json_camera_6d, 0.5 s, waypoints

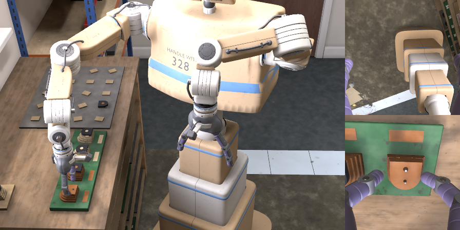R -337 232 1607, 2 79 61, -6 61 -79, 48, tips 0 -33 146, 0 32 147. L 89 107 1327, 3 79 61, -89 -26 38, 126, tips 0 75 146, 0 -74 147. Base. Camera 2022, -3 -79 -61
{"right": {"position": [-0.337, 0.232, 1.607], "rotation": [0.998, 0.021, -0.059, -0.060, 0.612, -0.788], "gripper": 0.048, "thumb": [0.000, -0.033, 0.146], "index": [0.000, 0.032, 0.147]}, "left": {"position": [0.089, 0.107, 1.327], "rotation": [-0.456, 0.558, -0.693, -0.890, -0.257, 0.378], "gripper": 0.126, "thumb": [0.000, 0.075, 0.146], "index": [0.000, -0.074, 0.147]}, "base": [0.000, 0.000, 0.000]}

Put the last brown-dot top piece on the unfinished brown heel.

{"right": {"position": [-0.346, 0.109, 1.742], "rotation": [0.999, 0.004, -0.043, -0.037, 0.611, -0.791], "gripper": 0.047, "thumb": [0.000, -0.032, 0.146], "index": [0.000, 0.031, 0.147]}, "left": {"position": [0.088, 0.106, 1.328], "rotation": [-0.456, 0.557, -0.694, -0.890, -0.256, 0.378], "gripper": 0.126, "thumb": [0.000, 0.075, 0.146], "index": [0.000, -0.074, 0.147]}, "base": [0.000, 0.000, 0.000]}
